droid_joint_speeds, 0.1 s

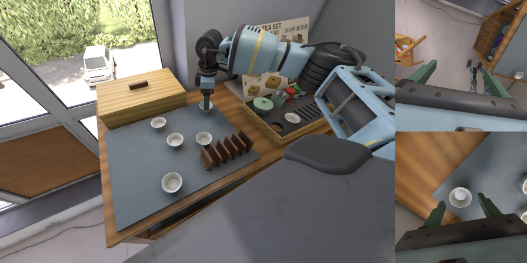R joints 118 46 -88 83 -91 91 -19, 585 -306 67, -1 0 -100, -84 55 0, 76. L joints 9 125 37 101 124 -94 30, 445 380 293, 0 0 -100, 0 -100 0, 110. Torso joints 369. Base. Head -30 51. Camera 194 -38 445, 55 -32 -77, -50 -87 0

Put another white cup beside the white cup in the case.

[-0.12, -0.01, -0.03, -0.01, -0.07, -0.13, 0.00, 0.31, 0.01, -0.01, 0.00, 0.00, 0.00, 0.00, 0.00, 0.00, 0.000, 0.000, 0.000, 0.00, 0.00, 0.00]
